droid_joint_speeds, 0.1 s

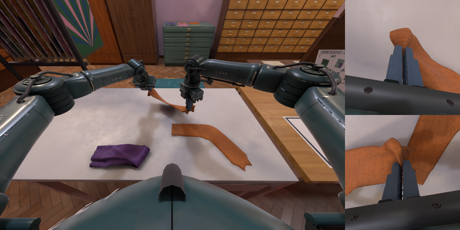R joints 92 19 -97 72 -86 85 -68, 545 -83 913, -1 0 -100, -86 -51 0, 4. L joints 87 19 -97 54 -105 53 -147, 717 137 912, 55 -9 -83, -16 -99 0, 4. Torso joints 365. Base. Head 0 45. Camera 110 0 1295, 71 0 -71, 0 -100 0

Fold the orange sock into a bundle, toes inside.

[-0.01, 0.00, 0.00, -0.02, 0.00, 0.00, -0.02, 0.95, -0.01, -0.02, 0.00, -0.03, 0.01, 0.00, -0.02, 0.95, 0.000, -0.014, -0.131, 0.01, 0.00, 0.00]
